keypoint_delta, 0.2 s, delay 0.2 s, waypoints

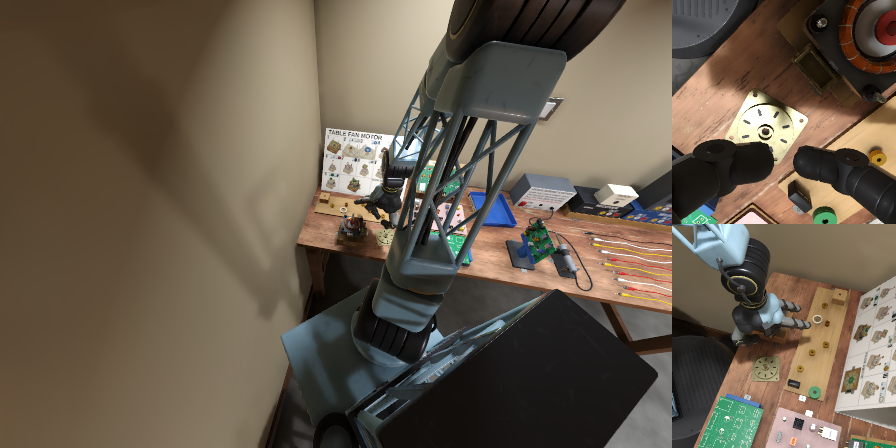R 179 708 555, -2 100 0, -54 -2 84, 12, tips 0 -19 158, 30 124 157, 0 16 161, -30 123 159. Base. Camera 836, 0 80 60, 100 0 0

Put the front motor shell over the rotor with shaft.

R539566505500500502511501498t500500500i500499501m500500500r500502498 B500500500
